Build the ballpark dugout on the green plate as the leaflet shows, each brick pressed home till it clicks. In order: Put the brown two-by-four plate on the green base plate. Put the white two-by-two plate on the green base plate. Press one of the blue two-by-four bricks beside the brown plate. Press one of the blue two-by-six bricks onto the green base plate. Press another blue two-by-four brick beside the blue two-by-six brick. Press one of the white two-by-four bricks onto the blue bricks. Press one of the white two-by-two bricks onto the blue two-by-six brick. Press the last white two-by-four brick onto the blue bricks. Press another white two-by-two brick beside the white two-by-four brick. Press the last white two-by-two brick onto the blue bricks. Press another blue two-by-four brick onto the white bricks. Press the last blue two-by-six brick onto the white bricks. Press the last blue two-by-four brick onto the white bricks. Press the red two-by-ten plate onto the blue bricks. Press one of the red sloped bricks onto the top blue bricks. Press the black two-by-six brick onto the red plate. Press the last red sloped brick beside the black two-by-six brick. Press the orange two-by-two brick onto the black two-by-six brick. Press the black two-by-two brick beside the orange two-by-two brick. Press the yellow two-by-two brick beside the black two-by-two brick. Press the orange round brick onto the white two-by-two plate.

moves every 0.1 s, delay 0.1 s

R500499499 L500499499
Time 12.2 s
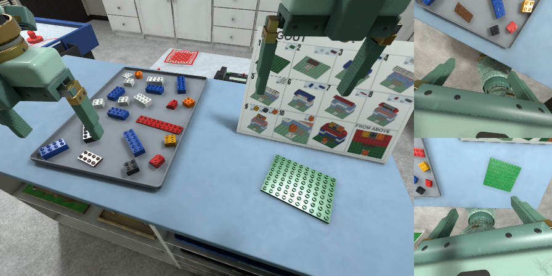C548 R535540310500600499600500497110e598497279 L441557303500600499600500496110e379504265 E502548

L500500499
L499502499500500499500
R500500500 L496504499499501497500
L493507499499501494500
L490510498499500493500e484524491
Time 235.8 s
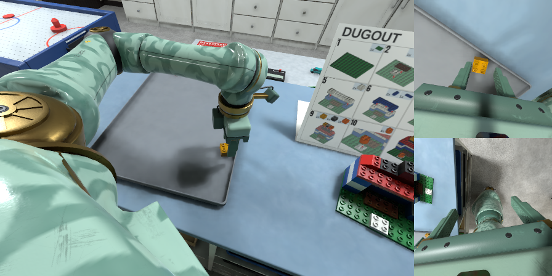C551 R589539201499600500503500400110e596516137 L514601324500600499510499401046e446550350 E550551

hold
hold
L499501501
L499503501
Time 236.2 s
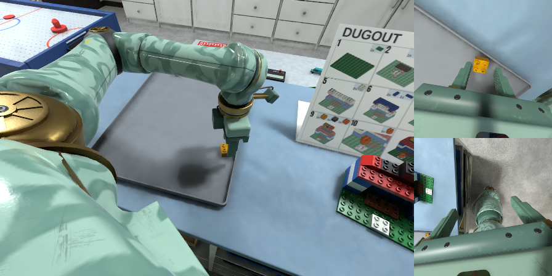C551 R589539201499600500503500400110e596516137 L514601324500600500510499401046e446550350 E550551

L497507502
L496510503
L497508503
L499505501500500500460
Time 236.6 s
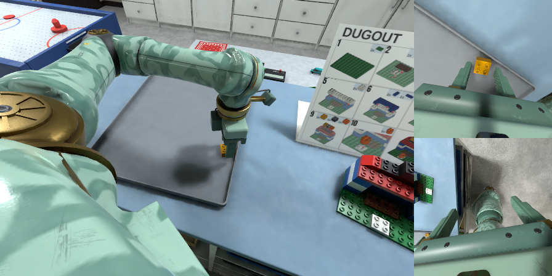C551 R589539201499600500503500400110e596516137 L513604325500600499510499401046e445551350 E550551

L500502500500500500460
L500501500500500500460
hold
hold
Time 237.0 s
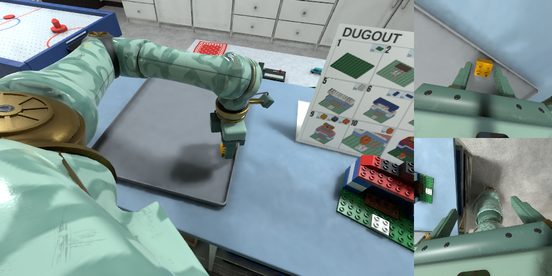C551 R589539201499600500503500400110e596516137 L513605326500600499510499400046e444552350 E550551

hold
L500499499501500500490
L500499499500500500490
L499499500500500500490
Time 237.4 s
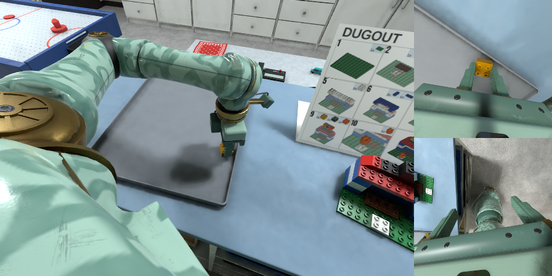C551 R589539201499600500503500400110e596516137 L513605326500600500510500401030e444552350 E550551

hold
hold
L500496500
L500491500
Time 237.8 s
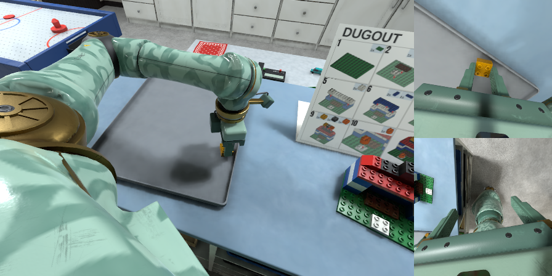C551 R589539201499600500503500400110e596516137 L513605326500600500510500401030e444552350 E550551

L501487499
L504486498
L512490496500503500500
L522495494500506500500
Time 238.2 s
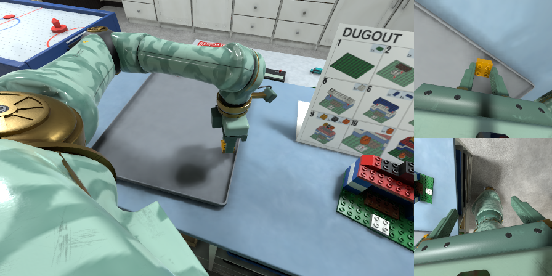C551 R589539201499600500503500400110e596516137 L514600325500600500510500401030e446549351 E550551

L536495490500508500500
L547490486500511500500
L556480484500513499500
L561470483500514499500
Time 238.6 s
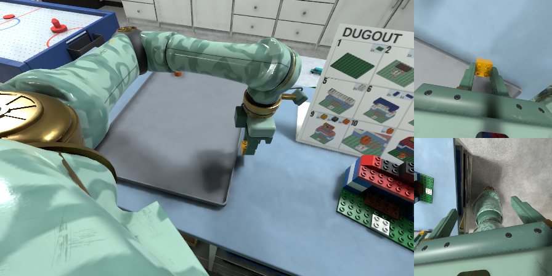C551 R589539201499600500503500400110e596516137 L528597321499600500497500400030e463550351 E550551

L563464482500515499500
L564462482500515499500e564481476
L564467482501515499500e560485470
L563476482501515498500e557489464
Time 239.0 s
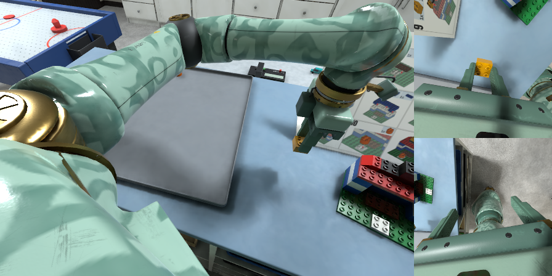C551 R589539201499600500503500400110e596516138 L556583314499600499475499403030e492542344 E550551

L563487482500514498500e552496458
L560497484500514498500e549502452
L551502486501512498500e540502453
L540503489501509498500e531500457
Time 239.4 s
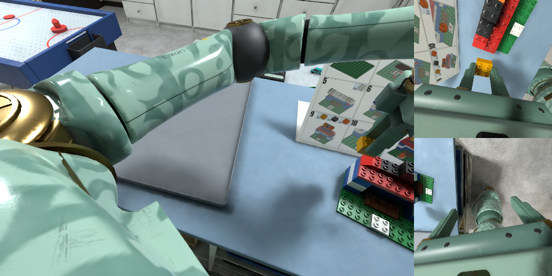C551 R589539201499600500503500400110e596516138 L584577306499600499454499411030e516539325 E550551

L527502493501507498500
L516502496501504499500
L507501499
L502501500
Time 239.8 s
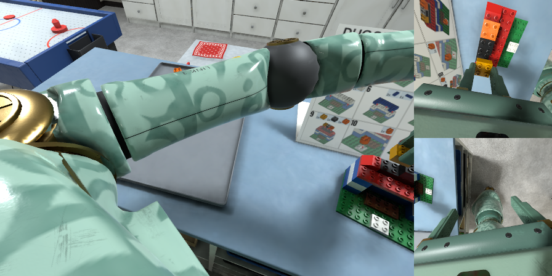C551 R589539201499600500503500400110e596516138 L597578302499600500445499416030e526537309 E550551

hold
hold
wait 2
L499499500
L498499500
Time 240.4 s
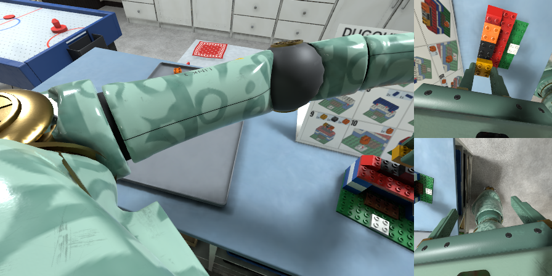C551 R589539201499600500503500400110e596516137 L598578302500600500445500416030e527538309 E550551

hold
hold
hold
L500503500500501500500
L500508500
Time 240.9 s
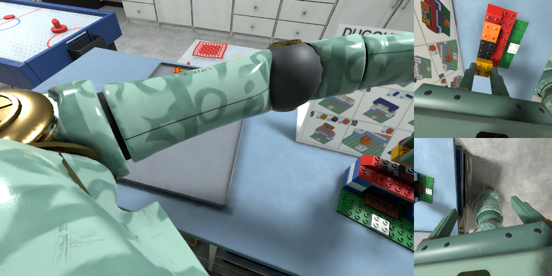C551 R589539201499600500503500400110e596516137 L597578302500600500445500416030e526538309 E550551

L499511500
L499511500
L500510499
L501508499
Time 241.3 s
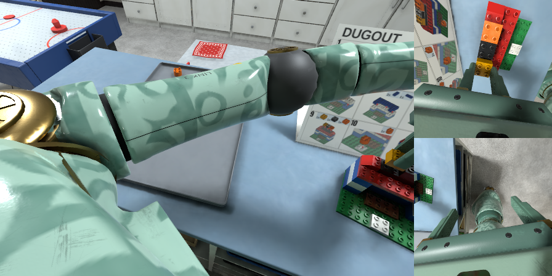C551 R589539201499600500503500400110e596516137 L597583303500600500444500417030e526541309 E550551

L501505499
L500503499
L499504500
L499507500
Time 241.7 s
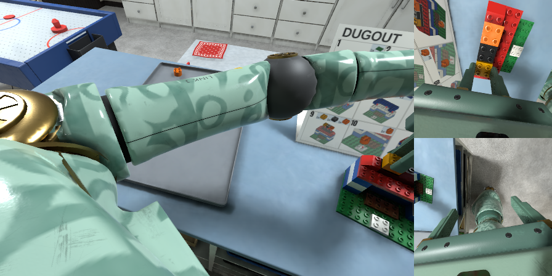C551 R589539201499600500503500400110e596516138 L598585302500600500444500417030e526542309 E550551

L500510500
L500510500
L499507500
hold
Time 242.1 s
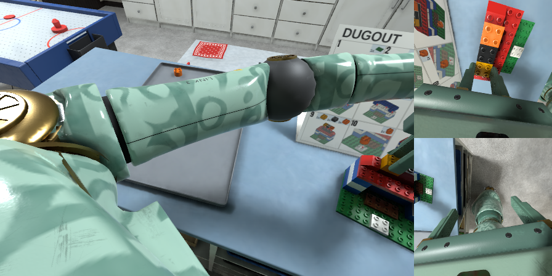C551 R589539202499600500503500400110e596516138 L598586302500600500444500417030e527543309 E550551

hold
hold
L499503500
L499500500500500500510
L499499500
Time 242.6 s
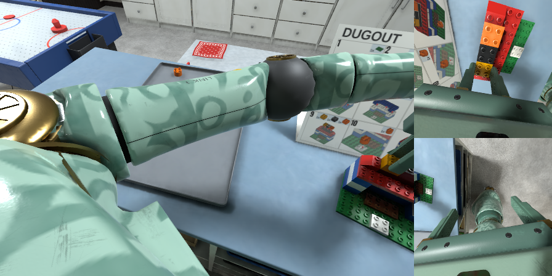C551 R589539201499600500503500400110e596516138 L598586302500600500444500417030e526543309 E550551

hold
hold
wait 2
L499498500
L499495500
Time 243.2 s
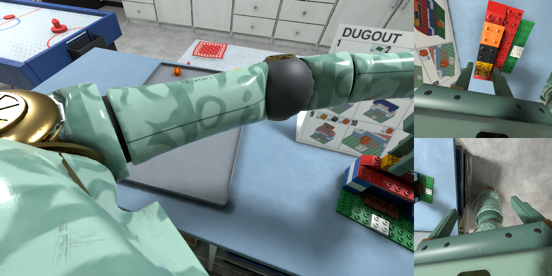C551 R589539201499600500503500400110e596516137 L597586302500600500444500417040e526543309 E550551

L499492500
L496490502
L491490505500499500500
L481493510500497500500
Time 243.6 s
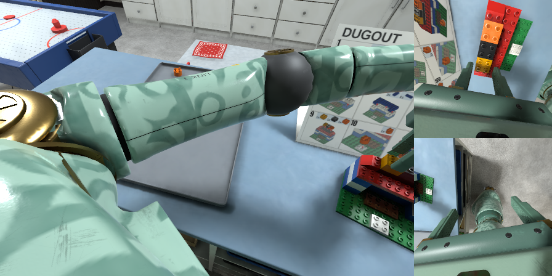C551 R589539201499600500503500400110e596516138 L596583303500600500445500417040e526541311 E550551

L470497515500496500505
L458499523500494501500
L449499529499493501500
L445499532499493501500
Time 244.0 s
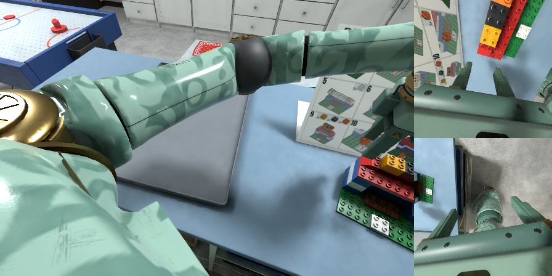C551 R589539201499600500503500400110e596516137 L581581311501600501451501413045e515543325 E550551

L443501534499492501500
L444503536499492501500e446504534
L445504537500492501500e445506527
L446506539500492501500e444505521
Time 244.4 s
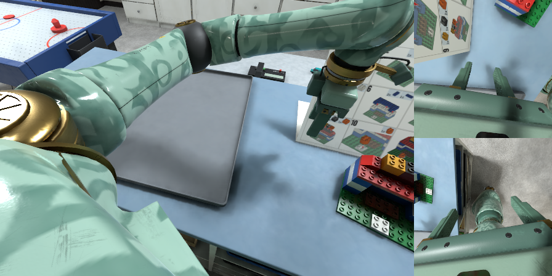C551 R589539201499600500503500400110e596516137 L557582326501600500462501408045e492544344 E550551

L446508540499492501500e443505516
L447511541499492501500e444506511
L449513543500492501500e446506506
L450513545500492501500e449506501
